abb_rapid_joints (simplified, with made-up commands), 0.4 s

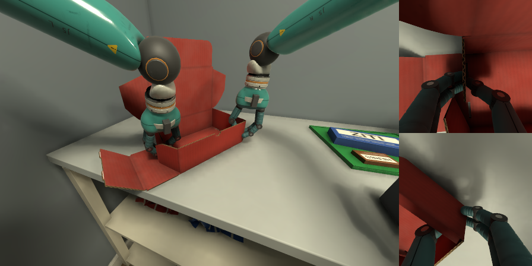R joints 98 36 -108 57 -63 62 -46, 590 -146 860, 2 7 -100, -18 -98 -7, 3, tips 0 -19 148, 12 0 140, -12 1 143. L joints 96 38 -101 92 -107 67 21, 519 106 846, 29 16 -94, 50 -86 0, 0, tips 0 7 144, 12 -9 147, -12 -8 146. Torso joints 483. Base. Head 0 28. Camera 199 0 1067, 88 0 -47, 0 -100 0
T_ROB_R: MoveAbsJ [98.2,35.5,-107.9,57.4,-62.6,61.9,-45.9], v10, fine, tool0;
T_ROB_R: g_MoveTo 2.8;
T_ROB_R: Set_thumb [0.0,-19.3,147.5];
T_ROB_R: Set_index [11.5,-0.3,139.8];
T_ROB_R: Set_middle [-11.5,1.5,143.0];
T_ROB_L: MoveAbsJ [96.4,37.8,-101.4,92.0,-107.2,67.4,21.4], v10, fine, tool0;
T_ROB_L: g_MoveTo 0.0;
T_ROB_L: Set_thumb [0.0,7.1,144.4];
T_ROB_L: Set_index [11.5,-9.4,146.6];
T_ROB_L: Set_middle [-11.5,-8.1,145.9];
Set_torso [482.8];
Set_base [0.0,0.0,0.0];
Set_head [0.1,27.9];

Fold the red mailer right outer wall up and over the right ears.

T_ROB_R: MoveAbsJ [97.7,36.0,-107.9,58.0,-62.7,61.3,-45.9], v10, fine, tool0;
T_ROB_R: g_MoveTo 0.0;
T_ROB_R: Set_thumb [0.0,-10.9,145.2];
T_ROB_R: Set_index [11.5,-12.6,130.9];
T_ROB_R: Set_middle [-11.5,12.2,147.0];
T_ROB_L: MoveAbsJ [96.3,38.1,-101.2,92.0,-106.4,67.2,20.5], v10, fine, tool0;
T_ROB_L: g_MoveTo 18.3;
T_ROB_L: Set_thumb [0.0,19.9,145.0];
T_ROB_L: Set_index [11.5,-20.5,146.6];
T_ROB_L: Set_middle [-11.5,-21.3,146.6];
